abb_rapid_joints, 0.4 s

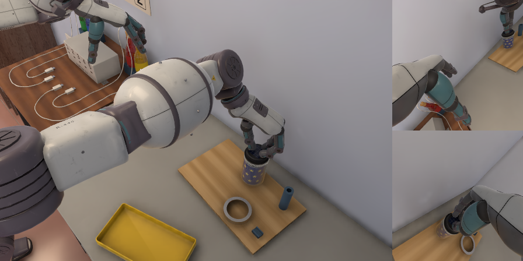R joints -33 138 61 76 72 -72 84, 951 -396 150, 0 1 -100, 70 -72 -1, 12, tips 21 43 153, 33 74 154, 9 75 154. L joints 116 23 -55 116 53 -115 70, 692 -25 276, 0 0 -100, -100 0 0, 119, tips 21 14 152, 30 -130 154, 6 -130 154. Torso joints 278. Camera 588 -840 809, 26 62 -74, 92 -39 0
T_ROB_R: MoveAbsJ [-33.2,137.7,61.0,76.3,71.8,-72.0,83.6], vmax, fine, tool0;
T_ROB_R: g_MoveTo 11.7;
T_ROB_R: Set_thumb [21.4,42.7,153.0];
T_ROB_R: Set_index [33.2,74.5,154.3];
T_ROB_R: Set_middle [8.9,75.1,154.4];
T_ROB_L: MoveAbsJ [115.9,22.9,-55.4,115.5,52.7,-115.3,70.4], vmax, fine, tool0;
T_ROB_L: g_MoveTo 119.0;
T_ROB_L: Set_thumb [21.4,13.5,151.9];
T_ROB_L: Set_index [29.9,-129.6,153.6];
T_ROB_L: Set_middle [5.8,-130.1,154.5];
Set_torso [277.7];

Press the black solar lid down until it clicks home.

T_ROB_R: MoveAbsJ [-32.8,137.8,60.8,76.2,72.0,-72.4,83.3], vmax, fine, tool0;
T_ROB_R: g_MoveTo 15.8;
T_ROB_R: Set_thumb [21.3,40.0,152.7];
T_ROB_R: Set_index [33.8,76.1,155.0];
T_ROB_R: Set_middle [9.0,75.8,154.5];
T_ROB_L: MoveAbsJ [115.9,22.9,-55.4,115.5,52.8,-115.3,70.4], vmax, fine, tool0;
